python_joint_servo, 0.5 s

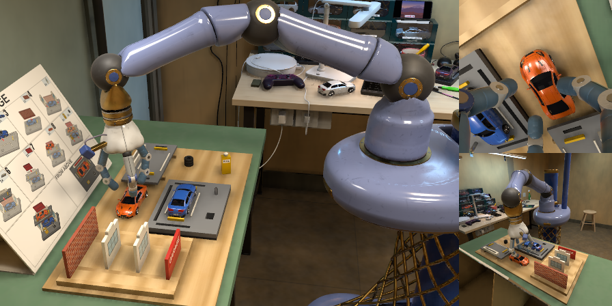R joints 18 65 40 53 -33 75 91, 666 0 75, -6 7 -100, 22 -97 -8, 48, tips 0 -30 147, 29 17 147, -27 16 147. Torso joints 539. Base. Camera 610 977 684, -14 -86 -49, -99 16 0
arm.servo_j([0.317, 1.136, 0.705, 0.929, -0.582, 1.307, 1.587])
arm.gripper.move(0.048)
arm.move_thumb(0.000, -0.030, 0.147)
arm.move_index(0.029, 0.017, 0.147)
arm.move_middle(-0.027, 0.016, 0.147)
torso.move(0.539)
base.move(0.000, 0.000, 0.000)

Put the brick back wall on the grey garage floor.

arm.servo_j([0.451, 1.219, 0.939, 0.927, -0.342, 1.089, 1.429])
arm.gripper.move(0.030)
arm.move_thumb(0.000, -0.022, 0.147)
arm.move_index(0.020, 0.012, 0.147)
arm.move_middle(-0.019, 0.011, 0.147)
